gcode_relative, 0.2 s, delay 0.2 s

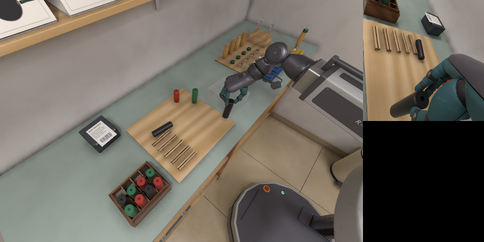R 605 -7 1022, 1 -1 -100, 71 71 0, 22, tips 15 27 121, 24 64 123, 6 65 123, -8 29 69, -16 30 59. Base. Camera 438 480 1538, 39 -43 -81, -74 -67 0

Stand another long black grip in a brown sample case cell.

G91 G1 X7.9 Y40.4 Z20.6 A0.2 B-0.4 C-0.6 S7.3
M100 (ring) 0.1 0.0 -1.4
M100 (little) -0.3 1.0 -1.4
